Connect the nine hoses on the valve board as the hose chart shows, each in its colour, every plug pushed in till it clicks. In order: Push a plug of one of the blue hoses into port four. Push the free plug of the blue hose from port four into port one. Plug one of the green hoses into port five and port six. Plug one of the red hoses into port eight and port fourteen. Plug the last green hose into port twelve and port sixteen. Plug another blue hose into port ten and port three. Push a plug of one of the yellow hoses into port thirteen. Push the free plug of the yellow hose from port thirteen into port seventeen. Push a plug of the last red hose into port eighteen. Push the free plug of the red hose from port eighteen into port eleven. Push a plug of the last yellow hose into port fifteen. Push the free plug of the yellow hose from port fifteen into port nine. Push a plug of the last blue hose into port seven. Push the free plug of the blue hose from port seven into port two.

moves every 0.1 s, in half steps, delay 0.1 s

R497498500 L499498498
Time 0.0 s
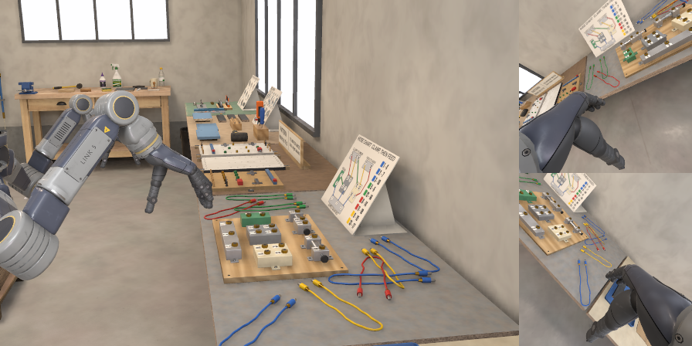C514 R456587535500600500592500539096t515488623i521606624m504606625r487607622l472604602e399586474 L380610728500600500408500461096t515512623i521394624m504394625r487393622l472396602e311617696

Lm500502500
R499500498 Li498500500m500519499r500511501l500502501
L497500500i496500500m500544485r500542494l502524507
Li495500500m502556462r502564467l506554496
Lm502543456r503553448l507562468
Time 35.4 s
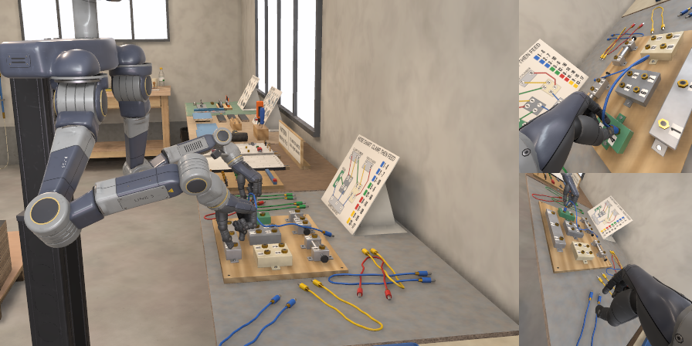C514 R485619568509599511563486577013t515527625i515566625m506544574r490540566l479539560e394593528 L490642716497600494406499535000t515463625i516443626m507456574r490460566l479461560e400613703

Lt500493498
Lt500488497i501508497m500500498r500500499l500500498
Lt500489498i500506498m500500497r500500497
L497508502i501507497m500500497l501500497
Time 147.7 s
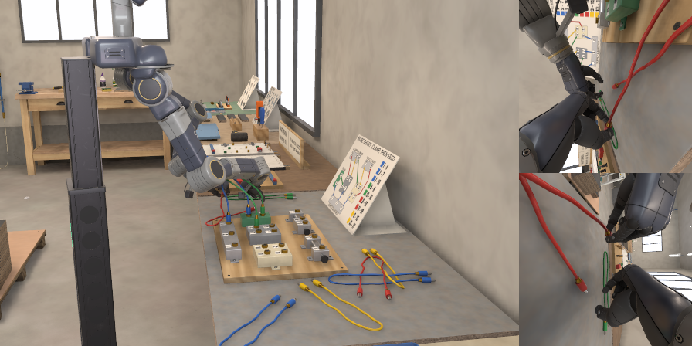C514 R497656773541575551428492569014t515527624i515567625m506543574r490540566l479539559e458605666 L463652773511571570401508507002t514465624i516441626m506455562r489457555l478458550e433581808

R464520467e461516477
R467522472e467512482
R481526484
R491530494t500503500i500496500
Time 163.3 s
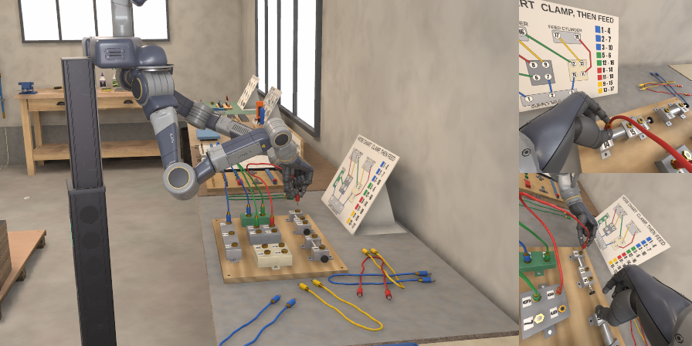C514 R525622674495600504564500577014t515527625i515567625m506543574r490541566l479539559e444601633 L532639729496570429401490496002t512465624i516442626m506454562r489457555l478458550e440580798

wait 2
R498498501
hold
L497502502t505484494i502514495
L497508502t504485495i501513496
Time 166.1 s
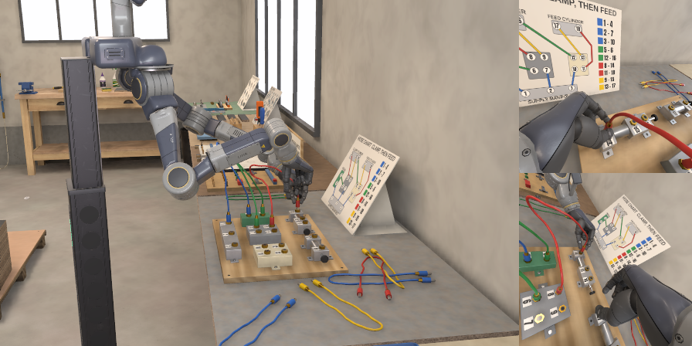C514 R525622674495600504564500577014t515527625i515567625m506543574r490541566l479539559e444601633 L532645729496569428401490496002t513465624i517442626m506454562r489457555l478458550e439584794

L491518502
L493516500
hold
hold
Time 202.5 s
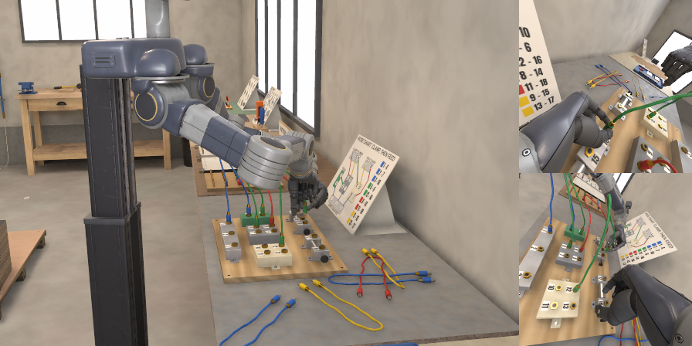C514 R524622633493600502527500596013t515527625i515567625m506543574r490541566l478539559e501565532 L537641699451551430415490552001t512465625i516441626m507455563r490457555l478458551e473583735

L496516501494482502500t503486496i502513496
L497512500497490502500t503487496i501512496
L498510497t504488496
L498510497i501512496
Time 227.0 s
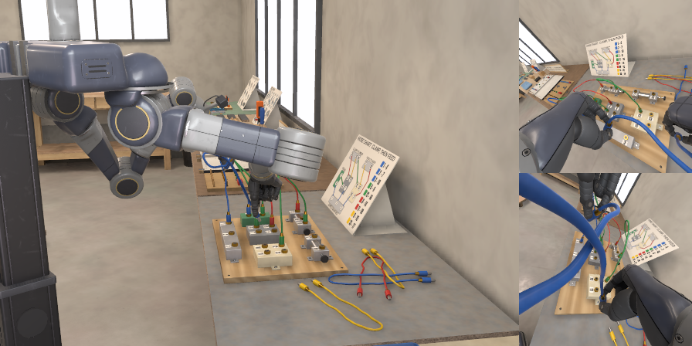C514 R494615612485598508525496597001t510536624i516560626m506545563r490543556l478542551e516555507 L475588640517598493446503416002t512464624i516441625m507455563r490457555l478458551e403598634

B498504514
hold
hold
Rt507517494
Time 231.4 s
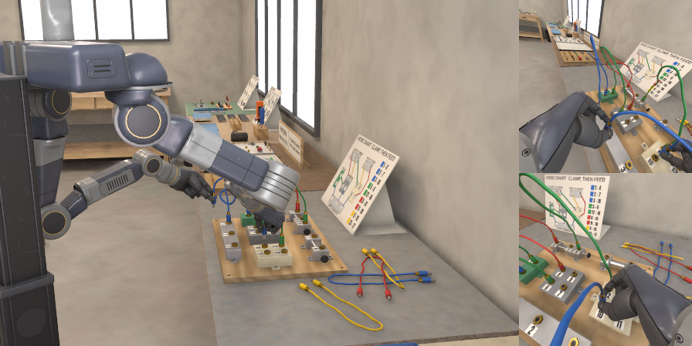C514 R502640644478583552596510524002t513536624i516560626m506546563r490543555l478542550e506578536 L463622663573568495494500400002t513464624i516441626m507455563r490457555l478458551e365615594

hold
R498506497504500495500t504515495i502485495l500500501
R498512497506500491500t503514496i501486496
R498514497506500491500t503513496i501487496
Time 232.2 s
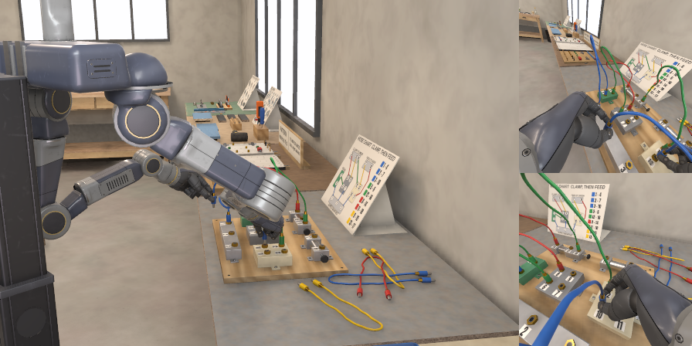C514 R502643643484582556597502525002t513536625i515560626m506546563r490543555l478542551e503582534 L463622663573568495494500400002t513464624i516441626m507455563r490457555l478458551e365615594

R499510498t503512497e499500506
R496508498502500499500e499500506
R496508498e497502502
R498508497t502515495i502487496
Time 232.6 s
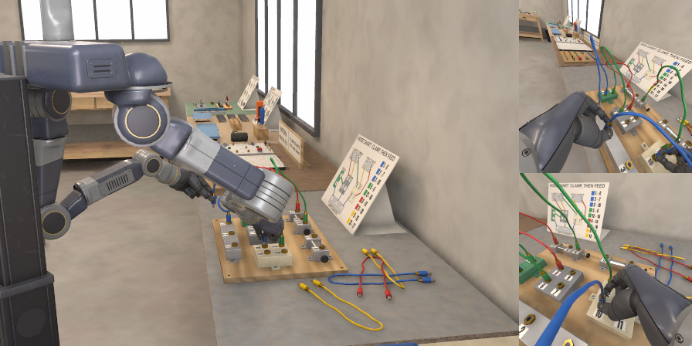C514 R503645643485581556597501525003t514536625i516560625m506546563r490543555l478542551e502583535 L463622663573568495494500400002t513464624i516441626m507455563r490457555l478458551e365615594

Rt501517494i502485495
Rt501519493i502483494
R497506500t501520492i502481493
Rt502522491i503479492
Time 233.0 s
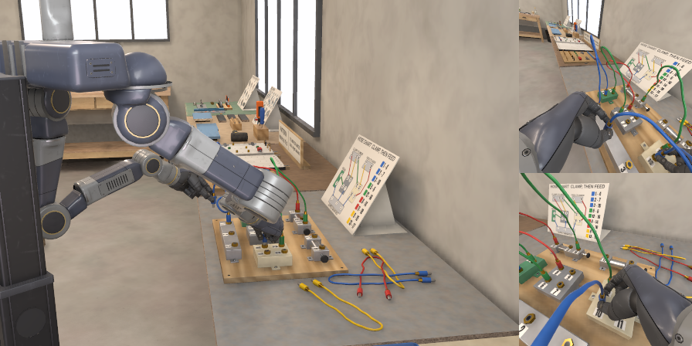C514 R502646643485581557597501525002t514536625i516560626m506546563r490543555l478542551e502583534 L463622663573568495494500400002t513464624i516441626m507455563r490457555l478458551e365615594

Rt503525490i505476490m500499500r500500501
R499504498t504533484i506468484
Rt504534483i507466483
R499508498t504535483
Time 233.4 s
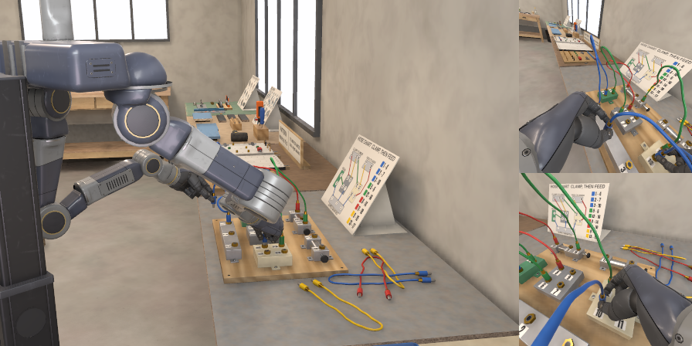C514 R502646643485581557597501525001t514537624i515560625m506545563r490543556l478542551e502583535 L463622663573568495494500400002t513464624i516441626m507455563r490457555l478458551e365615594

R498514497 Lt502484494
R498518497
R498518497
R498516497
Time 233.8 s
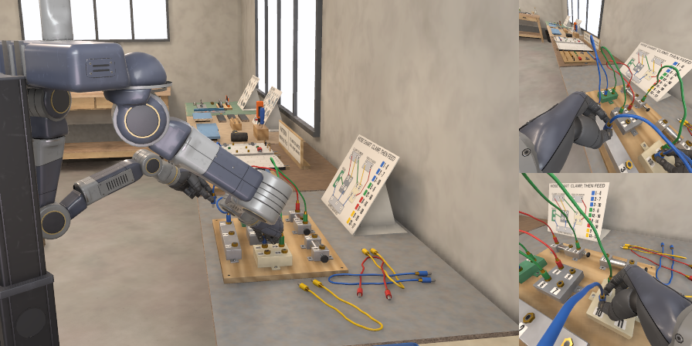C514 R502647643485581557597501525000t513536624i516559625m506545563r490543556l478542551e502584534 L463621663573568495494500400002t511464624i516441626m507455563r490457555l478458551e365615594

hold
Lt506484495
hold
hold
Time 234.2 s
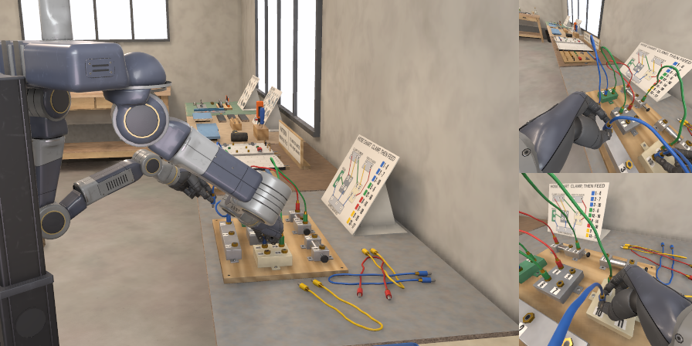C514 R502647643485581557597501525000t513536624i516559625m506545563r490543556l478542551e501584534 L463622663573568495494500400001t510464624i516441626m507455563r490457555l478458551e365615594

hold
hold
hold
R500504500492500499500t503527488i504474488
R501496502485500496500t501510497i501491497
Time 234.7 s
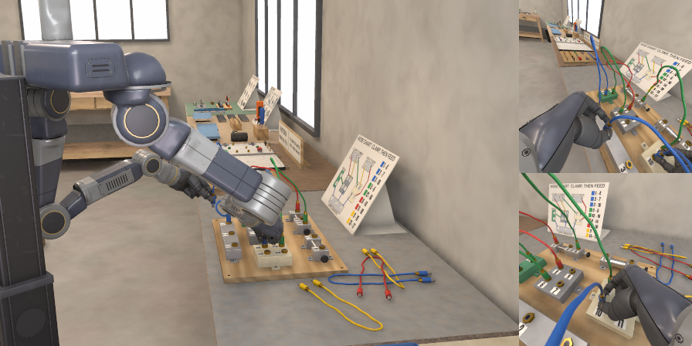C514 R502647643485581557597501525000t513536624i516559625m506545563r490543556l478542551e501584534 L463622663573568495494500400001t511464624i516441626m507455563r490457555l478458551e365615594

R501496504479500495500t500499500i500501500
R501494504475500493500t500498500i499502500
R500486503472500493500t500498500i499503500e508464551
R498478504471500491500t500498500i499503500e504458556
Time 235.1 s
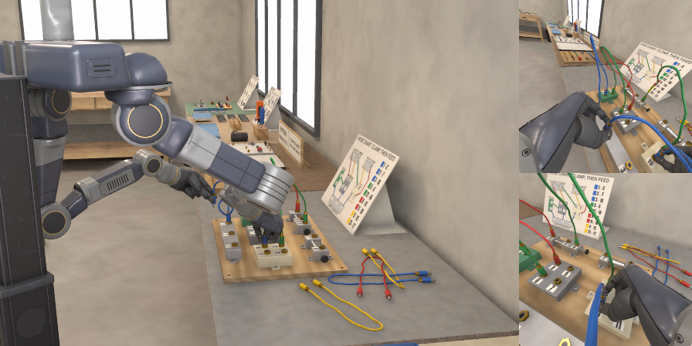C514 R503646644487589545597501525004t513534625i516561626m506545563r490543556l478542551e503580541 L463622664573568495494500400001t511464624i516441626m507455563r490457555l478458551e365615594

R496476505467500489500
R496480505466500490500i500500499
R496488505466500490500t501498500i500499500m500500502r500499501l500499501
R496494505468500491500r500500503l500500503
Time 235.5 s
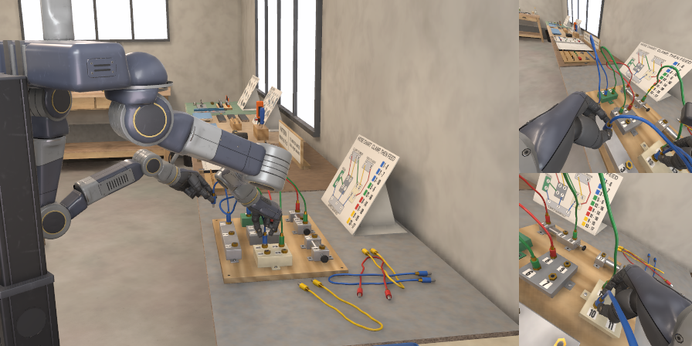C514 R503643644494597522597501524007t513532625i516563625m506545563r490543556l478542551e503571553 L463622663573568495494500400001t511464624i516441626m507455563r490457555l478458551e365614594

R497498502481500494500t502499499m500499507r500499504l500499504 Lt506484495
R497498500493500498500m500499504r500499503l501498506
Rt502500500m500499507r500498506l501498503
Rt501504500i500495500m500500506r500498506l501498504
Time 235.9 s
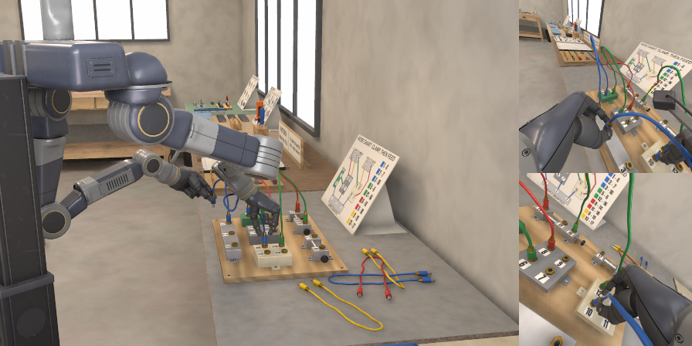C514 R503642644498600506597500524008t514531624i516563626m506544568r490542560l478541555e499569561 L463622664573568495494500400002t512464624i516441626m507455563r490457555l478458551e365614594

R499498498i500494500
Rt500505500i500494500
Rt500504500i501493500
Rt500504500i501494499
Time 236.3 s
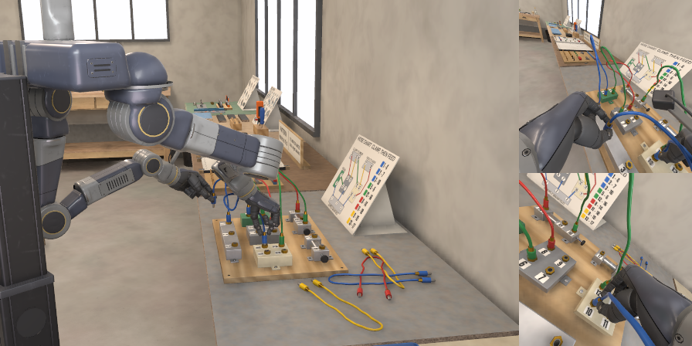C514 R503642644498600507597500524002t515534624i516558626m506543574r490540566l478539559e499569561 L463622663573568495494500400002t512465624i516441626m507455563r490457555l478458551e365614594

Rt500501500i501496499
Rt500507498i501491497r500500499
Rt501512497i502487496m500500497r500500497l501501498
R499500498t501514495i502485494
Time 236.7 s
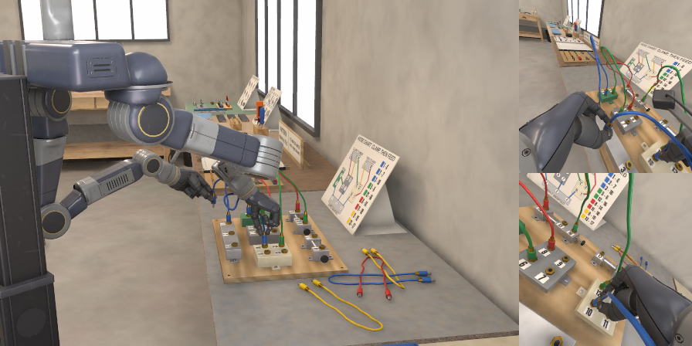C514 R503642644498600507597500524000t515535625i516555626m506544574r490540566l478539559e499569561 L463622664573568495494500400002t512465624i516441626m507455563r490457555l478458551e365614594

R498506497m500500497r500500497l501501497
R498514497i503485494m500500497r500500497
R496520495t501512496i502487495m500500497l500500498
R495526494t501513496i502486495m500500497r500500497l500500498
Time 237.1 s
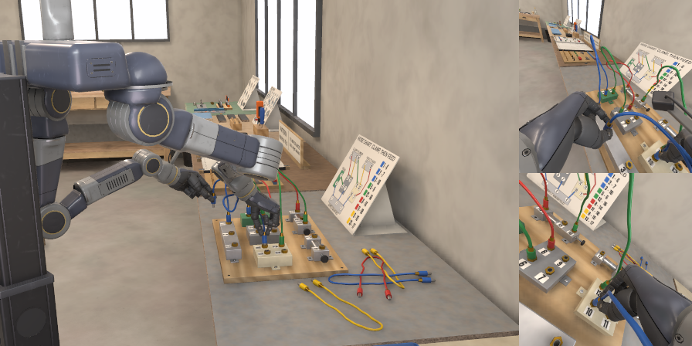C514 R503642644499600507597500524000t515536624i516554626m506544570r490540562l479540556e499569561 L463621663573568495494500400002t512465624i516441626m507455563r490457555l478458551e365614594

R495530494m500500497l500500498e494508505
R495534494m500500497r500501497l500501498
R494538495i502487496m500500497r500501497l500501498
R492540493t501509498i501491497m500501498r500501498
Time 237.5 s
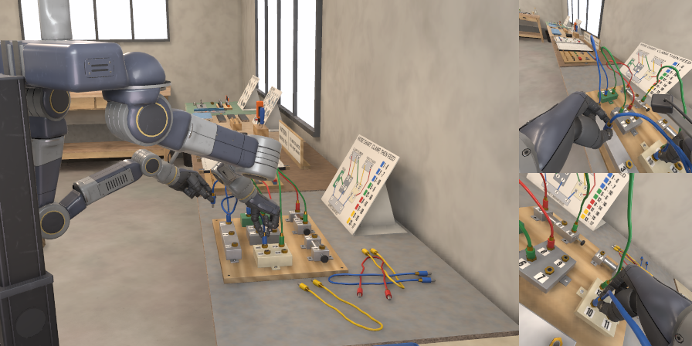C514 R503643644499600508597499524000t514536624i516553626m506544566r490540559l479540554e499569561 L463621663573568495494500400002t512465624i516441626m507455563r490457555l478458551e365614594

hold
Rt502509498m500500501r500501501l500500501
R489532495
hold
R491528494m500500502r500500501
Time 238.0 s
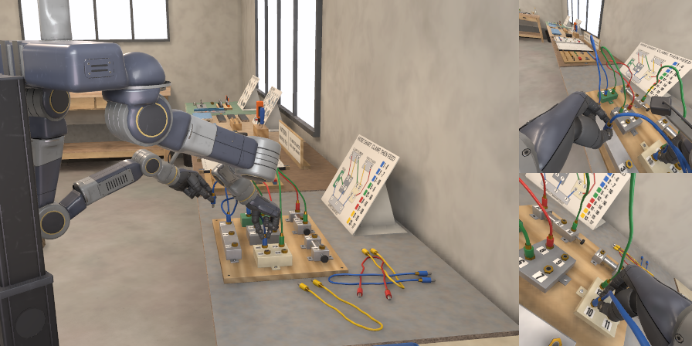C514 R503644644500600508597498524000t514535624i516553626m506544566r490542558l478541553e499570561 L463621663573568495494500400002t512465624i516441626m507455563r490457555l478458551e365615595

R495512496t502505499i501497499m500500503r500500502l501500502
R499496498t501497500i499506500m500500506l501499504
R499490498t501492500i499512500m500500506r500497504l500500503
R499486496t501491500i498513499m500500505r500497504l500500502
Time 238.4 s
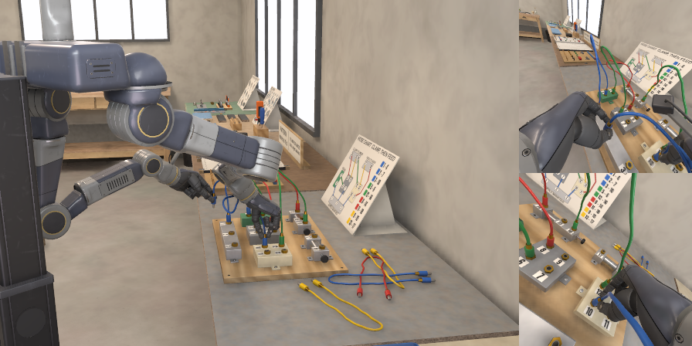C514 R503644644498600507597500524001t514534625i516556626m506544570r490542561l479540556e499570561 L463622664573568495494500400002t512465624i516441626m507455563r490457555l478458551e365615595

R502478486t501492500i499509500l500500502
R502468476t501494500r500500502e520482483
R500454466i500501500m500500501e527476475
R496442461t500501500r500501501l500499501e528476470 L502500496
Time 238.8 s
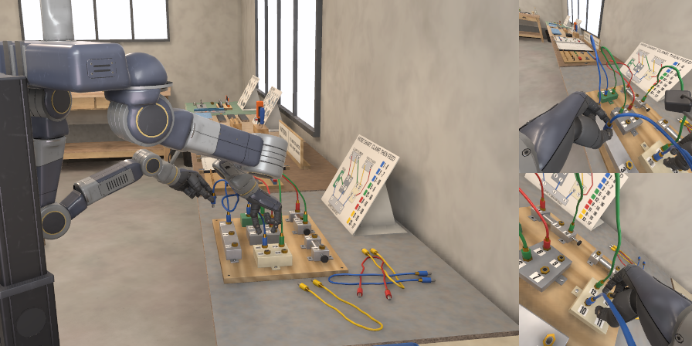C514 R504638640498600507597500524016t515525624i515567626m507544574r490539564l479540558e502568559 L463622664573568495494500400002t512465624i516441626m507455563r490457555l478458551e365615594

R494446472e521478477 L512508489499500498500
R495452486501500502500r500501501e513478491 L522516476496500495500
R493434490503500500500 L536530461492500493500
R492410486506500501500 L549544449490500490500
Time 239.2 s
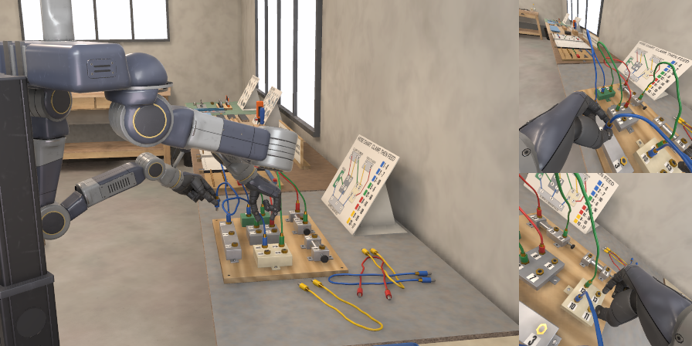C514 R503626635498600508597500524014t515526625i515567625m507544575r491540565l478539559e507562553 L467624660575566494494498400002t512465624i516441626m507455563r490457555l478458551e364615594

R496398481511500505500e523462471 L551554445490500490500
R498392477514500505500e526458461 L545558450491500492500
R505390474518500504500e525462452 L531550465494500495500t506482493i502517493
R514394472524500505500e524470438 L516536481495500496500t506484494i502516494
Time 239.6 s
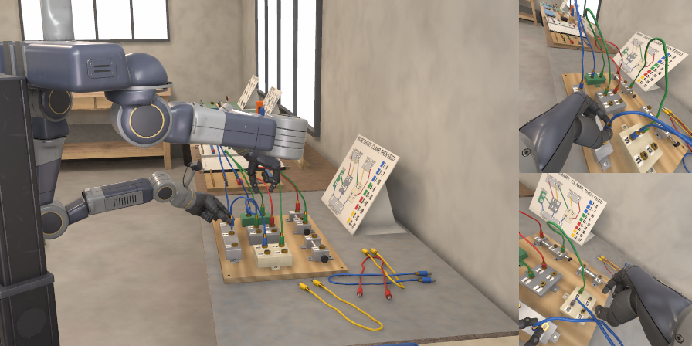C514 R502603632496598517597500524014t515526625i515567625m507544575r491540566l478539559e512554547 L478636649578561489493491401002t512465624i516441626m507455563r490457555l478458551e364615595

R527404465529500509500e521486417 L504518492i502515494
R540420460534500510500e515504399 L500506497
R558458457540500510500e503536379 Lt504483494
R567500456543500511500e485566367
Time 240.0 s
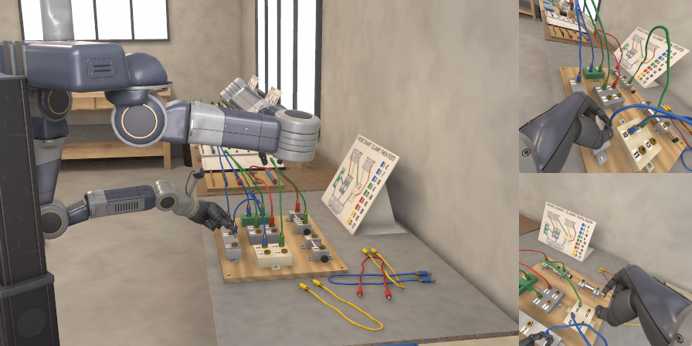C514 R510584625490591540597500524014t515526625i515567625m507544575r491540566l478539559e516551529 L479640647579560488493490401002t514465624i516441625m507455563r490457555l478458551e364615596

R564544463542500509500
R553578471536500508500 L497498500
R537600480530500508500e436598430 Lt503484495
R523608488522500506500e440582455
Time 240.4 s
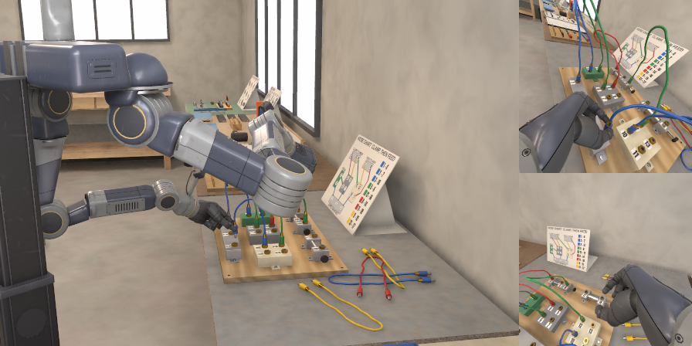C514 R522592619484577562597500525014t515526625i515567625m507544575r491540566l478539559e509569503 L480640647579560488493490401002t514465624i516441625m507455563r490457555l478458551e365615596

R512606493514500502500e446568477
R505598496507500500500e457556492
R500574497503500500500
R499546498 Lt502483494
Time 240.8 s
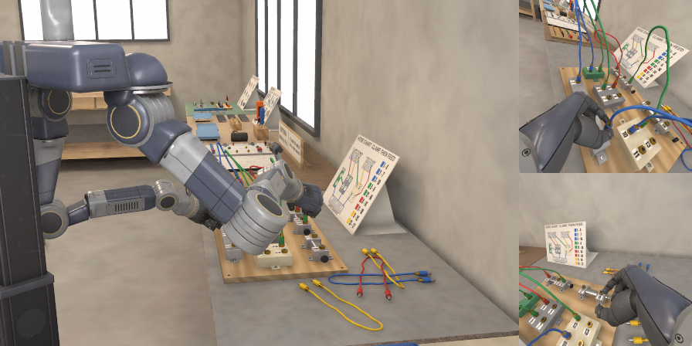C514 R526618617482568571597500525014t515526625i515567625m507544575r491540566l478539559e497584496 L479640647579560488493490401002t513465624i516441625m507455563r490457555l478458551e365615596

R499520498
R497506500
R497500500
hold
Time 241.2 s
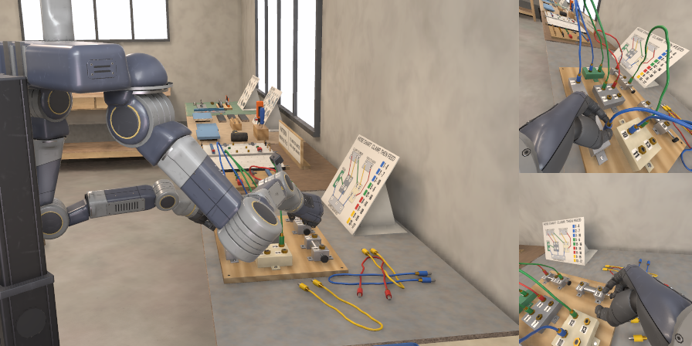C514 R526622617482568571597500525014t515526625i515567625m507544575r491540566l478539559e494588497 L479640647579560488493490401002t512465624i516441625m507455563r490457555l478458551e365615596

hold
hold
hold
L498506501503500500500t504485495
L498512501506500501500t503487496i502513496
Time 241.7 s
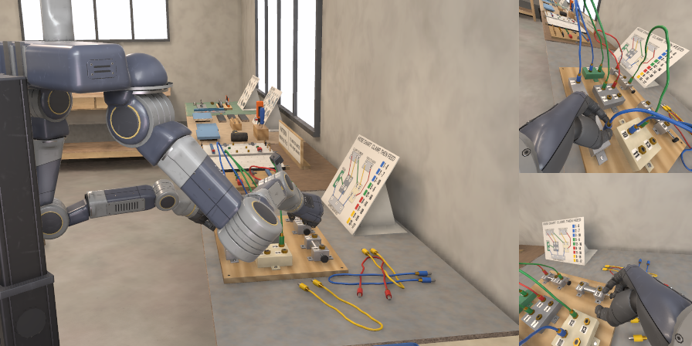C514 R526622617482568571597500525014t515526625i515567625m507544575r491540566l478539559e494588497 L479640647579560488493490401002t512465624i516441625m507455563r490457555l478458551e365615596

L497514500508500501500t503488496i502512496
L497514500508500501500i502511497
L500512500t503489497
L497512500t503490497
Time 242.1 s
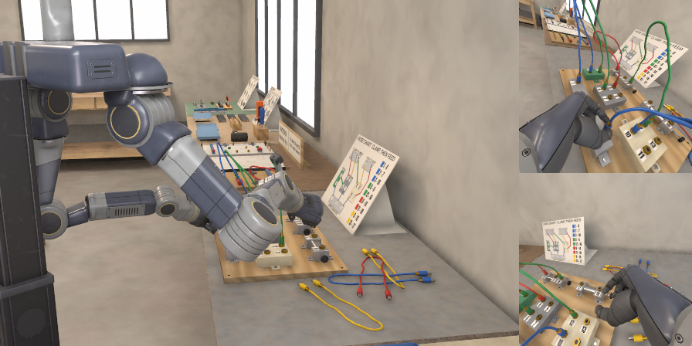C514 R526622617482568571597500525014t515526625i515567625m507544575r491540566l478539559e494588497 L480643648578561492493495400002t512464624i516440626m507455563r490457555l478458551e364615596

L497510500i502511496
L497510500i501510496
L497510500
L496510498t502489497i501510497
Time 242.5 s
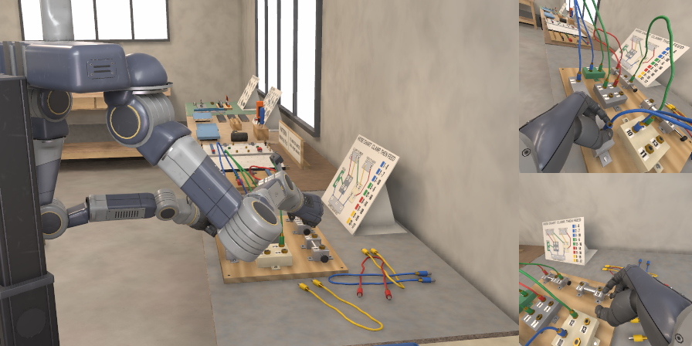C514 R526622617482568571597500525014t515526625i515567625m507544575r491540566l478539559e494588497 L480645648579561492493496400002t513465624i516441625m507455563r490457555l478458551e364615596

Lt502487496i502512496
Lt501485495i502514495
Lt501483494i502516494
Lt502482493i503518493
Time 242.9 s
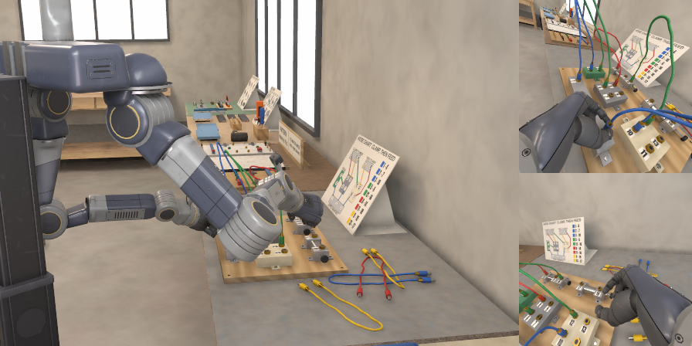C514 R526622617482568571597500525014t515526625i515567625m507544575r491540566l478539559e494588497 L480646648579561492493496400002t513465624i516441625m507455563r490457555l478458551e364615596

Lt502480493i503520493
hold
hold
Li503519492
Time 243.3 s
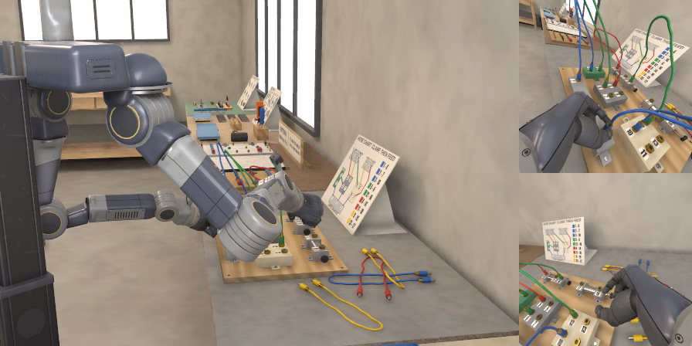C514 R526622617482568571597500525014t515526625i515567625m507544575r491540566l478539559e494588497 L480646648579561492493496400002t512465624i516441626m507455563r490457555l478458551e364615596

Lt504475490i504524489r499500501
L497506500t505467485i506531484
Lt505466484i505531483
L496510501t505465483i504532483
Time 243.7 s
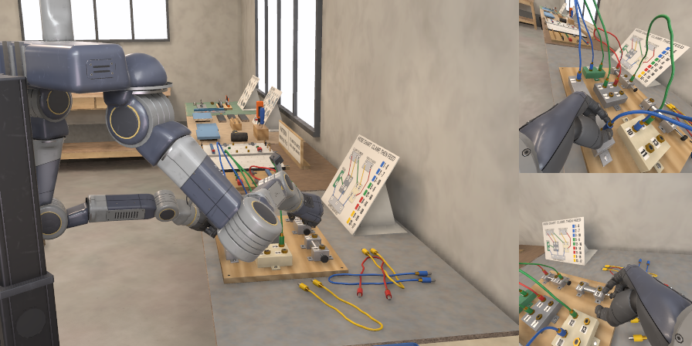C514 R526622617482568571597500525014t515526625i515567625m507544575r491540566l478539559e494588497 L480646647579561492493496400001t513465624i518442625m507455563r490457556l478458551e364615596

L493516500
L492520499
L493524500
L494520499
